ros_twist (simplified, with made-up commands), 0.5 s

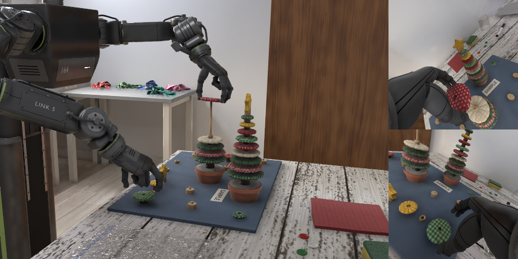R 443 -232 61, -6 33 -94, 98 18 0, 66, tips 13 1 105, 20 79 106, 5 79 105, -9 34 56, -18 33 50. L 552 -1 250, -5 -9 -99, -98 17 3, 58, tips 13 -4 104, 20 -74 105, 5 -75 105, -9 -35 47, -18 -35 43. Base. Camera 843 -1085 409, -29 93 -22, 95 30 1

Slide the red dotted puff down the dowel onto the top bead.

right_twist: {linear: {x: 0.000, y: 0.000, z: 0.000}, angular: {x: 0.00, y: 0.00, z: 0.00}}
right_gripper: {position: 0.065}
right_thumb: {thumb_x: 0.000, thumb_y: 0.000, thumb_z: 0.000}
right_index: {index_x: 0.000, index_y: 0.000, index_z: 0.000}
right_middle: {middle_x: 0.000, middle_y: 0.000, middle_z: 0.000}
right_ring: {ring_x: 0.000, ring_y: 0.000, ring_z: 0.000}
right_little: {little_x: 0.000, little_y: 0.000, little_z: 0.000}
left_twist: {linear: {x: 0.001, y: 0.000, z: 0.008}, angular: {x: 0.00, y: 0.00, z: 0.00}}
left_gripper: {position: 0.043}
left_thumb: {thumb_x: 0.000, thumb_y: 0.000, thumb_z: 0.000}
left_index: {index_x: 0.000, index_y: 0.000, index_z: 0.000}
left_middle: {middle_x: 0.000, middle_y: 0.000, middle_z: 0.000}
left_ring: {ring_x: 0.000, ring_y: 0.000, ring_z: 0.000}
left_little: {little_x: 0.000, little_y: 0.000, little_z: 0.000}
cmd_vel: {linear: {x: 0.000, y: 0.000}, angular: {z: 0.000}}
